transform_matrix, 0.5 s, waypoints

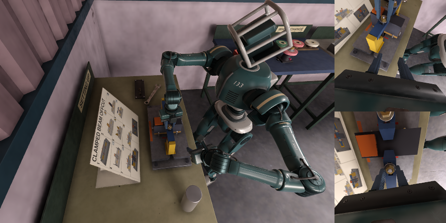R 458 31 165, 0 1 -100, -100 9 0, 29. L 408 206 185, -1 -72 -69, -100 1 0, 44. Base. Camera 712 516 896, -29 -60 -75, -92 38 5
right matrix: -0.088 -0.996 0.000 0.458 -0.996 0.088 0.008 0.031 -0.008 0.000 -1.000 0.165; gripper: 0.029
left matrix: -0.002 -1.000 -0.007 0.408 -0.695 0.006 -0.719 0.206 0.719 0.004 -0.695 0.185; gripper: 0.044
base: 0.000 0.000 0.000

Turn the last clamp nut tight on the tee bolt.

right matrix: 0.572 -0.820 -0.005 0.459 -0.820 -0.572 0.006 0.028 -0.008 0.001 -1.000 0.162
left matrix: -0.002 -1.000 -0.007 0.408 -0.695 0.006 -0.719 0.205 0.719 0.004 -0.695 0.185
